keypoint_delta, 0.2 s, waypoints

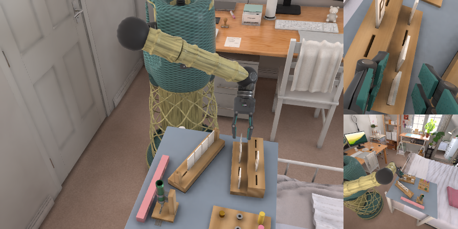R 236 896 921, -12 77 -63, -98 0 18, 44. Camera 1839, -3 64 76, 100 5 0

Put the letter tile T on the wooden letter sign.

R500516500500499501500500500
